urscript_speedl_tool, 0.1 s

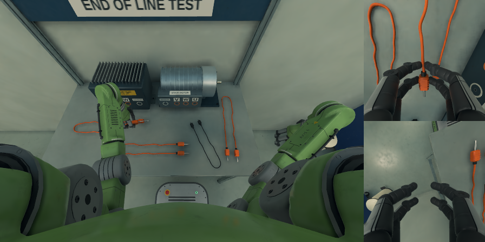R 491 641 239, 0 100 0, -95 0 30, 26, tips 18 -21 146, 18 21 146, -18 21 146, -18 -21 146. L -288 687 372, 4 100 1, -18 0 98, 2, tips 18 6 145, 18 -12 144, -18 -16 146, -18 14 146. Base. Head 0 61. Camera 767, 0 87 49, 100 0 0

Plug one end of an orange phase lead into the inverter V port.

speedl(in_tool([0.000, 0.000, 0.000, 0.00, 0.00, 0.00]), a=5) # right
rq_move(202) # right
set_thumb([0.000, 0.000, 0.000]) # right
set_index([0.000, 0.000, 0.000]) # right
set_middle([0.000, 0.000, 0.000]) # right
set_ring([0.000, 0.000, 0.000]) # right
speedl(in_tool([0.069, 0.074, -0.059, -0.08, -0.01, -1.12]), a=5) # left
rq_move(255) # left
set_thumb([0.000, 0.000, 0.000]) # left
set_index([0.000, 0.000, 0.000]) # left
set_middle([0.000, 0.000, 0.000]) # left
set_ring([0.000, 0.000, 0.000]) # left
set_base([0.000, 0.000, 0.00])
set_head([0.00, 0.00])
